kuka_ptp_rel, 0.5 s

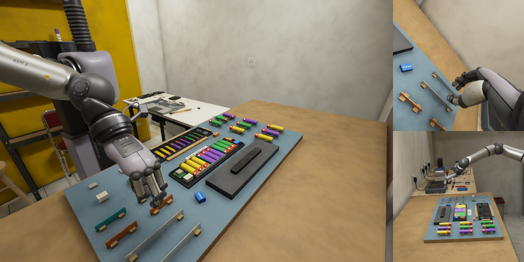R joints 120 46 44 79 -97 -40 51, 647 -284 114, 8 -2 -100, 98 -20 8, 19, tips 13 23 105, 20 54 106, 5 55 106, -9 34 56. Torso joints 747. Base. Camera 848 -435 350, -49 75 -44, 85 53 -4

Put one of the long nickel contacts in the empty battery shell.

PTP_REL {A1 -4.13, A2 -1.06, A3 -1.57, A4 -2.48, A5 -1.51, A6 4.55, A7 1.72}
GRIP(14.3)
SET_thumb({thumb_x 0.0, thumb_y 0.9, thumb_z 0.1})
SET_index({index_x 0.0, index_y -0.3, index_z 0.0})
SET_middle({middle_x 0.0, middle_y -2.0, middle_z 0.1})
